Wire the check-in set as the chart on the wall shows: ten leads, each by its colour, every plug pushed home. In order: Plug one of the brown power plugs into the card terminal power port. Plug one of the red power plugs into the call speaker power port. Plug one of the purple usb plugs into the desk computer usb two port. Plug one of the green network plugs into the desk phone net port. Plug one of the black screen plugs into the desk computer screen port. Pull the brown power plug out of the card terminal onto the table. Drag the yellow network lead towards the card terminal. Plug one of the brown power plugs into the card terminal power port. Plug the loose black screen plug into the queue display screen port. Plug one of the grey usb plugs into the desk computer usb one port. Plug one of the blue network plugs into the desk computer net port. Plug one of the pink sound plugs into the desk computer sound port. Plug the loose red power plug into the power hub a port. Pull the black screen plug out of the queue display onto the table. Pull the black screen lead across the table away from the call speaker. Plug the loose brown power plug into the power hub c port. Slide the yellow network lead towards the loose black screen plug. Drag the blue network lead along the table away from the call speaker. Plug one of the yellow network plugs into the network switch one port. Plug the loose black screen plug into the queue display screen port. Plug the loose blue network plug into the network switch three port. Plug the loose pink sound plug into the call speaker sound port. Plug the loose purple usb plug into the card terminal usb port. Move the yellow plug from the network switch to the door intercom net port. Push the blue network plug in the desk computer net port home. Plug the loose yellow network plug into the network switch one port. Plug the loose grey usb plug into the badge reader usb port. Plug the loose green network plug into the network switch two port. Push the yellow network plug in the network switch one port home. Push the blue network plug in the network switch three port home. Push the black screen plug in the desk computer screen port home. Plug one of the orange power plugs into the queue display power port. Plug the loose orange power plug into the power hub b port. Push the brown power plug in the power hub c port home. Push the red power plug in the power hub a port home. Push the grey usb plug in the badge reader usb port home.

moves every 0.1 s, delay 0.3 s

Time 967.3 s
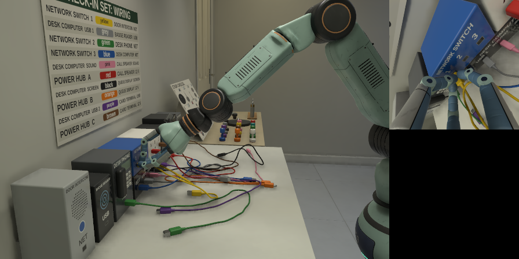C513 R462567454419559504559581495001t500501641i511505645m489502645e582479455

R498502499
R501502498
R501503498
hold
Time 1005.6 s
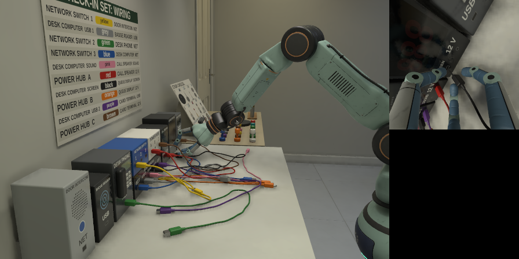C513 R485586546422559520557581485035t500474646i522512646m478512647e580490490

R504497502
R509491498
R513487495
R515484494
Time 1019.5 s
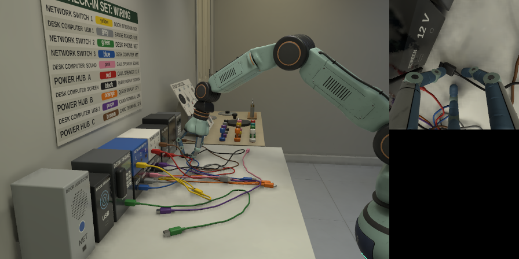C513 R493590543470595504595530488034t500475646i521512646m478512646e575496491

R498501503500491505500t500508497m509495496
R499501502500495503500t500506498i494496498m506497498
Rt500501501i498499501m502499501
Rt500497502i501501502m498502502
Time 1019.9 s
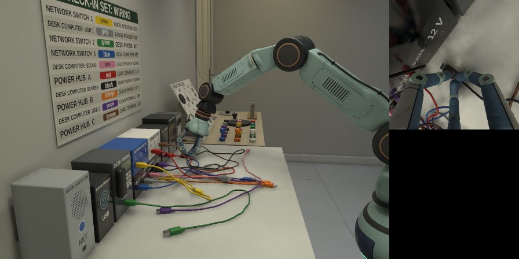C513 R492590545462593498592538505005t500487642i508505640m491505640e575497494

Rt500494503i504503503m496503503
Rt500494503i505503503m495504503
Rt500497504i503502504m497502504
R499502500t500499503
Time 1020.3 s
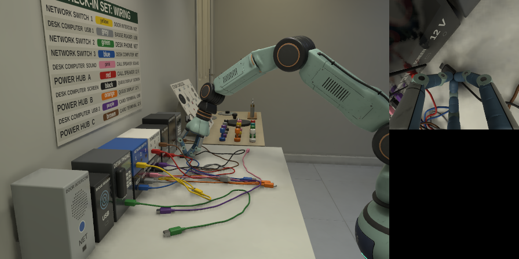C513 R492590545461592497592539506007t500487643i509505642m490505642e576497494

R499503500t500501502i499499502m501500502
Rt500503501i497498501m503498501
Rt500503501i496498500m504498500
Rt500504501i495497500m505497500
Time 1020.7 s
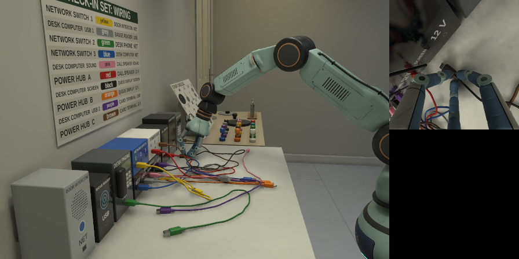C513 R492590545461592498592539506013t500486646i512507646m487507646e576497494

Rt500505500i495497500m505497500
Rt500506500i499499500m505497500
Rt500507499i499499499m500500499
Rt500508498
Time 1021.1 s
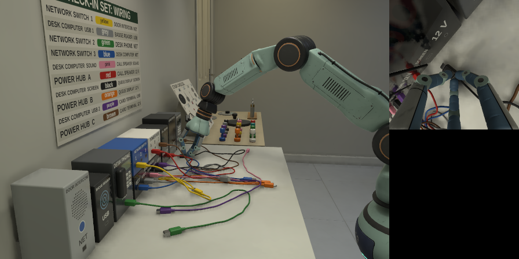C513 R492589545460592498592540506007t500487648i509506648m491505647e576497494

Rt500509498
Rt500509498
Rt500510498
R500507500t500501497i502500498m497501500
R500503500500500499500t500487496i511505498m489505500
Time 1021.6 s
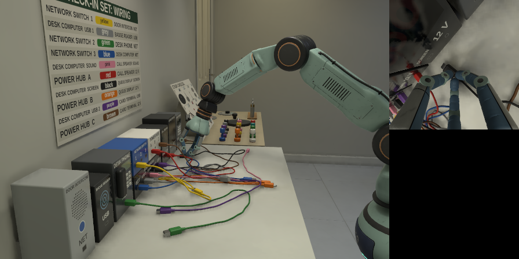C513 R492589545460592498591540506006t500489649i509507648m491506647e576497494

R500499500500500500500t500485495i513506498m488506500
R498496500500502501500i509504500m493504500
R497497500500504500500t500497500i503501501
R496500500t500502502i499500501
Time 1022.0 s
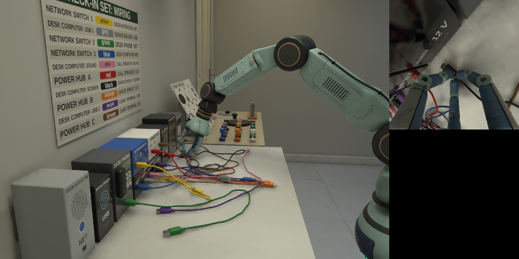C513 R491589545460591498591540506023t500480646i517510646m483510646e576496494

R497502500
hold
R500501500
R500501500
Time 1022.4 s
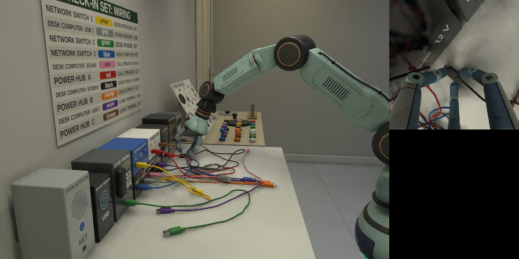C513 R490589545460591499591540503029t500477647i519511647m481511647e576497494

hold
hold
hold
R500497500500500505500t500497500i503502500m497501500
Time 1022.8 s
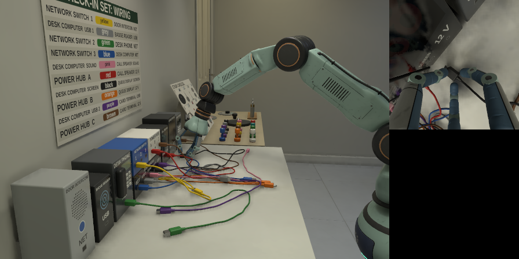C513 R490589545460591499591540503028t500478647i519511647m481511647e576497494

R500495500499500509500
R501494500499500513500m498501500
R502495500499499516500t500499500
R503498501499499517500
R502500501499500518500
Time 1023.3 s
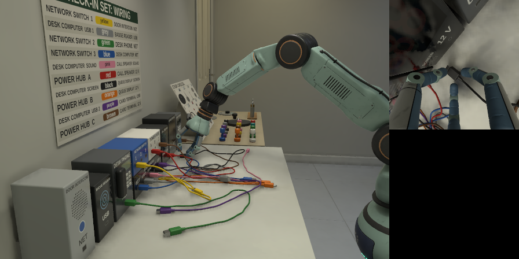C513 R490587545449586498586551503034t500475647i521513647m478512647e578494493

R501503500499500517500
R501504500500500516500
R499505500500500514500
R498504501500500510500
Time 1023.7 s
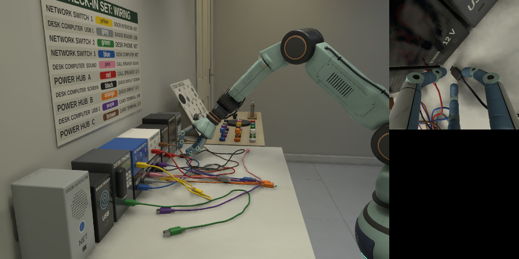C513 R490586545429570497570571502035t500475647i522513647m478512647e582492495

R498504500
R498503499500500502500t500505500i496497500m504498500
R499504499
R500504500t500506500i496497500m504498500
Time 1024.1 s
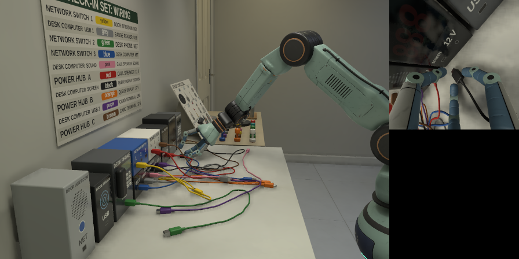C513 R490588546420559497559581503035t500475647i522513647m478512647e581494497

R500504500t500505500i495497500m504497500
R500504500t500505500i495498500m504497500
R499505499t500505500i499501500m500501500
R499505500t500505500
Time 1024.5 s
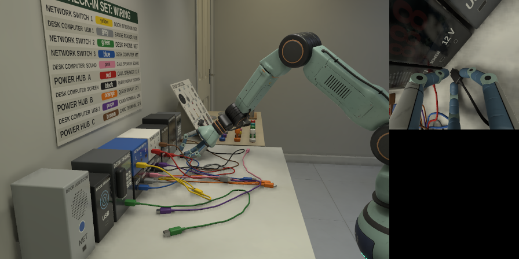C513 R489590545419559497558581503023t500482647i518509647m482509647e581495498

R499505500t500505500m500503500
R499505500t500505500
Rt500505500
Rt500505500
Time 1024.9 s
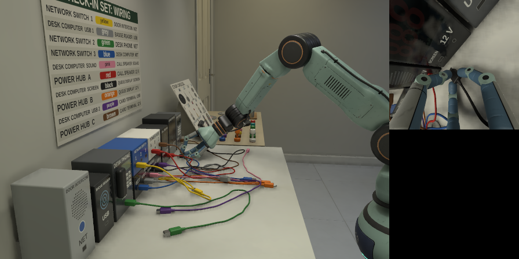C513 R489590545419558497558581503017t500488647i517506646m482506646e580495498

Rt500502499i497503500m503503500
Rt500506496i491499497m509499497
Rt500511493i485495493m515496493
R499504499t500512493i483495492m517495492
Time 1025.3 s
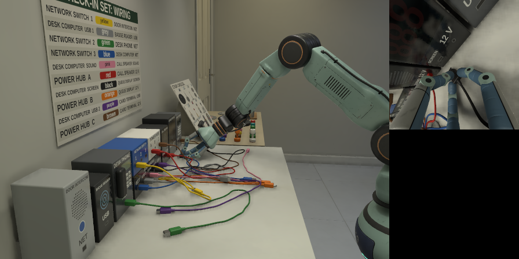C513 R489590545419558497558581503014t500492647i517505646m482506646e580495498

hold
R500499500t500510494
R499495501
R499492500500504500500t500509495i483495492
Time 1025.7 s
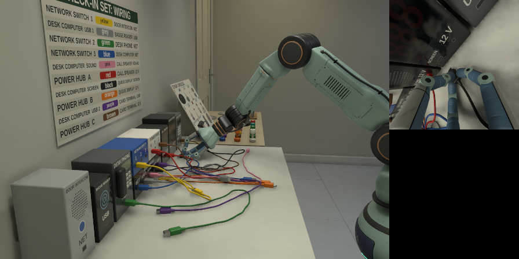C513 R489591545419558497558581503011t500494646i515504645m484505645e580495498

R499490499500508501500t500507496i483494491m517494491
R498491498501510502500
R497493499501511503500
R496496498500512502500t500506497
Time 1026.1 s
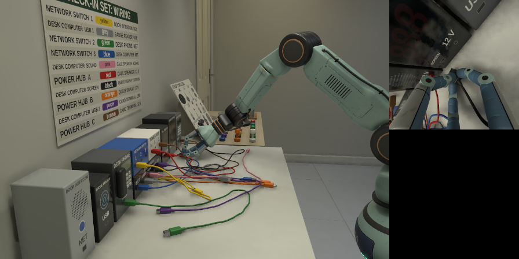C513 R489588545419558501558582499009t500496644i515506646m484506645e581493496

R496497498500511502500
R497499498501508501500
R498500499501505501500t500505497i482494490m518495491
hold
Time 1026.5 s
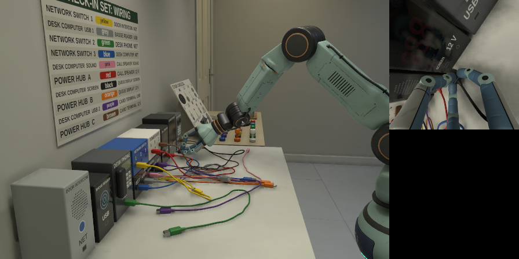C513 R487585545418555515554584490009t500496644i515506646m484506645e581490491

hold
hold
R498498501500500503500t500505498i482495491
R496497502501500505500
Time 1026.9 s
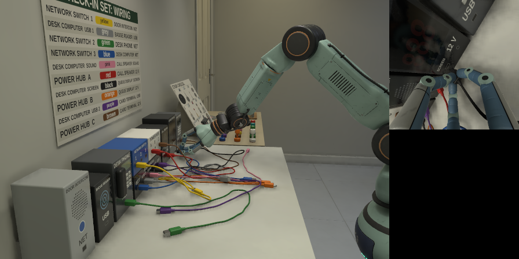C513 R487585545418554519553584488009t500496644i515506645m484506645e581489490

R495498503502501505500
R495499502501501504500i481495490
R496501500
R496503499500500501500
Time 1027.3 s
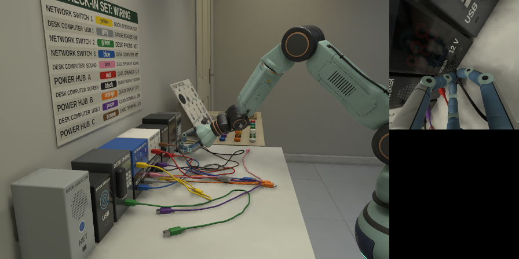C513 R485584546415549521548587489009t500496645i515506646m484506645e580490490

R496503499t500504498m518495491
R497502499
R498501500i482496491m518496491
R497501500m519496491
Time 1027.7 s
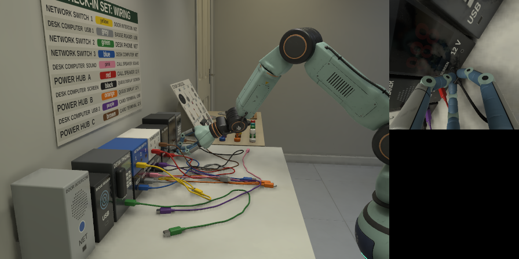C513 R483585545414547521546588489009t500496645i515506645m484506645e579492491

R496501500m518496491
R496500501t500503498i481495490
hold
Rt500502499
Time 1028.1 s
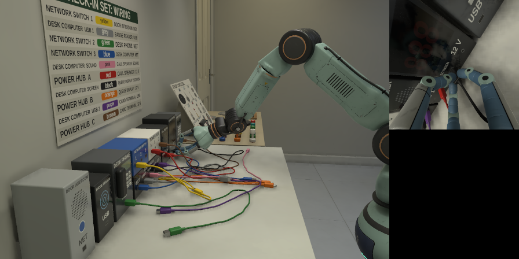C513 R483585545414547521546588489009t500497644i515507646m484507645e578492491

hold
Ri481495490
R498500500m519495490
R500500500
R503500499
R505500499
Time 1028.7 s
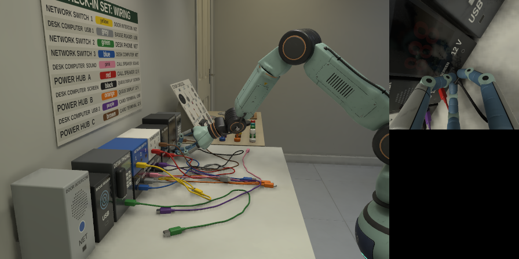C513 R483585545415547521546588489009t500496644i515507645m484507645e578492491

R506500499
R507500499i480496490
R506500499
hold
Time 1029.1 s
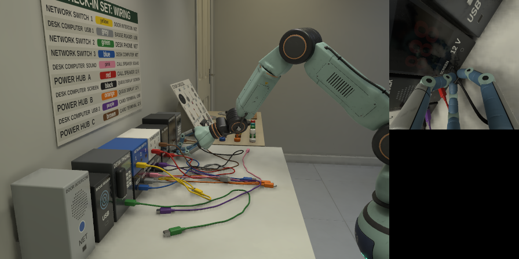C513 R484585545414547521546588489010t500496644i515506645m484507645e579491491

R501501500i480496489
hold
Rm520496490
hold
R499498501500499500500
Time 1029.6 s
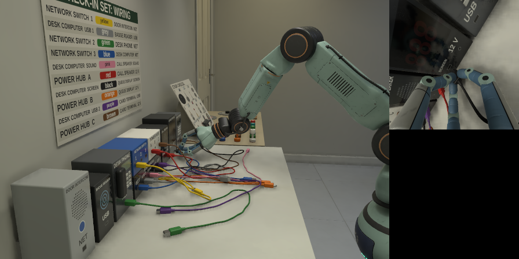C513 R486586545414547521546588489010t500496644i515506645m484507645e580491490

R498496502
R497497503500499499500
R496498502
R495501500t500502499
R495503498
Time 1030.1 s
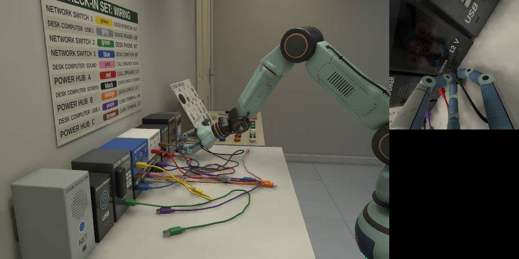C513 R486585545414547520546588490010t500496644i515507645m484507645e580491491

R495503498m520495489
R496503499
R497502500
R497500500
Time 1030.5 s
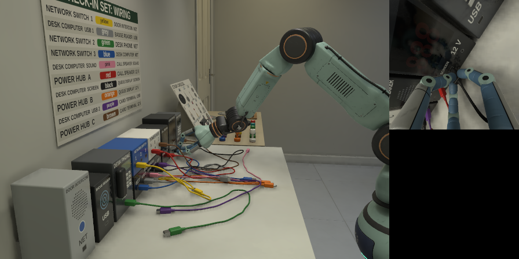C513 R483585545415548520547588490010t500496644i515507645m484507645e579492491

R496500501
R496500501
R497500501
hold
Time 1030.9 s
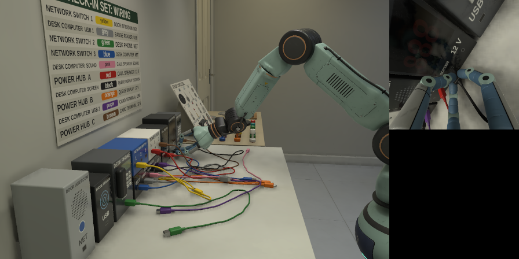C513 R483586545415548520547588490009t500496644i515507645m484507645e578492491

hold
R497500500t500503499i475493486m524493486
R496500500t500508495i470490480m530490480
R495500501i470489479
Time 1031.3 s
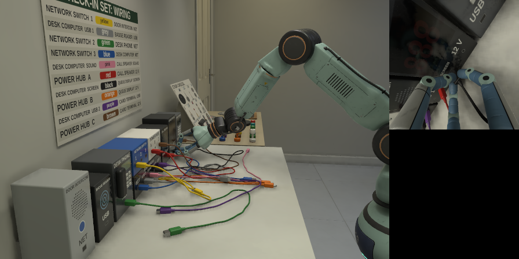C513 R482585545415548520547588490009t500497644i515507645m484507645e578492491

R495500501m530490480
R494501501t500507497i471490481m529490481
R493501501
R491501501t500506497
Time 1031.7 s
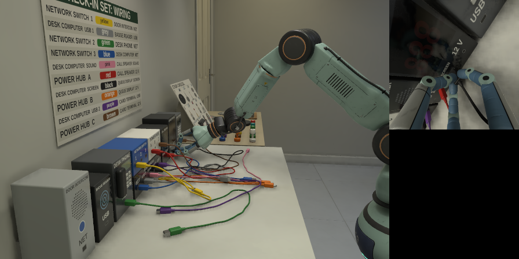C513 R482585546415548520547588490008t500498643i515507645m484507645e578492491

R490501501
R491501501
R492501501
hold
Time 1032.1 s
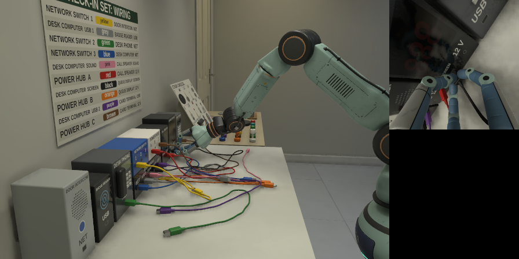C513 R480585546415548520547588490008t500498643i515507645m485507644e578493491

R493502500t500513491i475487485m524487486
R496502500
R498502499
R499502499
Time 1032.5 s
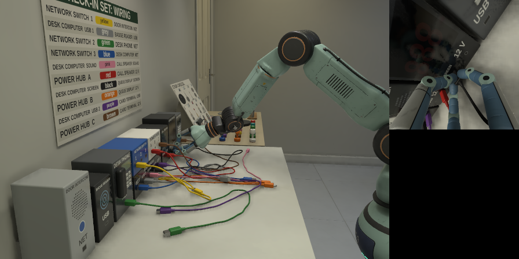C513 R480585546415548520547588490008t500499643i515507645m485507644e578493491

hold
hold
R500500500i474490484m524489485
hold
hold
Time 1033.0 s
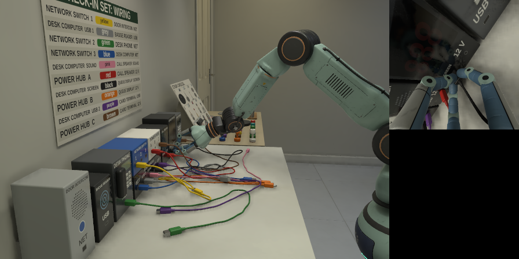C513 R481585546415548520547588490008t500498643i516506645m485507645e578493491

hold
Rt500511493i477491487m521490488
R499501500t500505497i490496495m510496495
R498501500t500499500i501500500m499500500
Rt500497500i502501500m498501500
Rt500495500i503502500m496502500
Rt500479502i510508501m490507501
Rt500476503i511510501m490508501
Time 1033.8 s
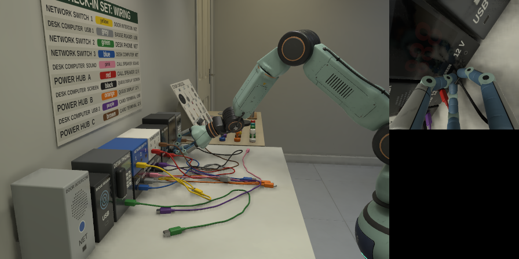C513 R481585546415548520547588490011t500497643i517506646m483507645e578493491

R500500500t500484502i506506501m496504501
Rt500492502i498500500m502500500
R499500500t500493503m503499500
R500500500t500492503
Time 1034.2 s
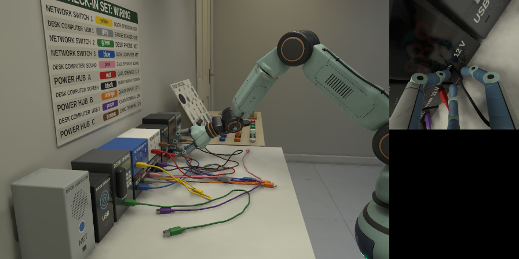C513 R480585546415548520547588490037t500479644i526514646m474514646e578493491

R501499499t500492503i498500500
R503498499t500492503
R506496499t500492503
R509495499
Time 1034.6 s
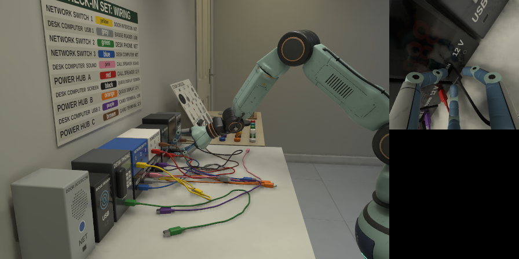C513 R481586546415548520547588490035t500477645i523513646m477513646e578493491

R512491498t500499500
R514487497t500507499i497498500m502499500
R515487496501497500500t500507498i497498499m502499499
R516487494501492500500t500505499i498499500m501500500
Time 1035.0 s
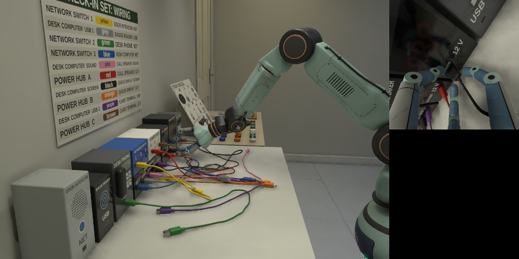C513 R485583545414548520547588490040t500469648i523513646m477513646e581490490

R515488492501485500500t500505498i496498499m504498499
R515490489502479499500t500502500i499499501m500500501
R516492487503473499500t500503499i497498499m503498499
R517492484503469498500t500500501i501500501m500500501
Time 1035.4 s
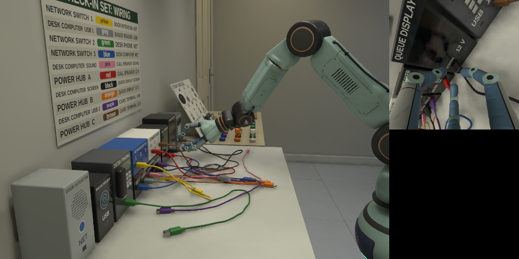C513 R491578542413548513547588495033t500475647i520512646m479512646e586485489

R517493482503468498500m501500501
R516494481503468498500m500500501
R515495481502468498500
R516496480502467498500
